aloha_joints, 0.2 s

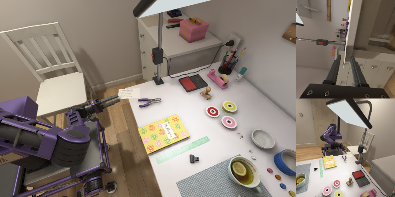R joints 37 102 37 128 139 102 28, 474 117 -1, 99 10 1, 1 -3 -100, 30. Torso joints 66. Camera 498 -411 608, 19 59 -78, 94 -34 -4
[0.647, 1.783, 0.644, 2.230, 2.425, 1.787, 0.489, 0.37, 0.066]

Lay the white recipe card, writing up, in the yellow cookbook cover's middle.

[0.670, 1.780, 0.687, 2.192, 2.436, 1.706, 0.489, 0.00, 0.066]
